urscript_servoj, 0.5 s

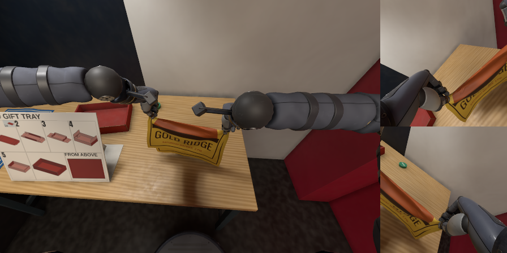R joints 89 41 -86 133 52 -98 95, 454 -117 1055, 5 -1 -100, 99 -12 5, 0, tips 13 39 125, 18 52 126, 2 48 126, -12 47 122, -27 49 109. L joints 111 50 -111 121 65 -54 60, 518 131 1064, 5 -2 -100, -92 38 -6, 0, tips 15 -38 124, 20 -49 125, 3 -45 125, -13 -47 122, -28 -49 109. Torso joints 732. Base. Head 0 49. Camera 128 0 1441, 66 0 -75, 0 -100 0
servoj([1.5491, 0.7213, -1.5011, 2.3284, 0.9053, -1.7128, 1.6602]) # right
rq_move(255) # right
set_thumb([0.013, 0.039, 0.125]) # right
set_index([0.018, 0.052, 0.126]) # right
set_middle([0.002, 0.048, 0.126]) # right
set_ring([-0.012, 0.047, 0.122]) # right
set_little([-0.027, 0.049, 0.109]) # right
servoj([1.9322, 0.8670, -1.9299, 2.1123, 1.1270, -0.9454, 1.0435]) # left
rq_move(255) # left
set_thumb([0.015, -0.038, 0.124]) # left
set_index([0.020, -0.049, 0.125]) # left
set_middle([0.003, -0.045, 0.125]) # left
set_ring([-0.013, -0.047, 0.122]) # left
set_little([-0.028, -0.049, 0.109]) # left
set_torso([0.732])
set_base([0.000, 0.000, 0.0000])
set_head([-0.0011, 0.8521])

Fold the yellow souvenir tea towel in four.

servoj([1.6348, 0.6178, -1.5901, 2.4517, 0.9464, -1.8451, 1.9426]) # right
set_thumb([0.018, 0.071, 0.111]) # right
set_index([0.020, 0.035, 0.119]) # right
set_middle([0.005, 0.039, 0.121]) # right
set_ring([-0.012, 0.048, 0.122]) # right
servoj([1.9796, 0.9582, -1.9484, 2.1711, 1.2068, -0.8518, 0.8541]) # left
set_thumb([0.018, -0.066, 0.111]) # left
set_index([0.019, -0.033, 0.118]) # left
set_middle([0.005, -0.039, 0.121]) # left
set_torso([0.738])
set_base([0.000, 0.000, 0.0003])
set_head([-0.0011, 0.8550])
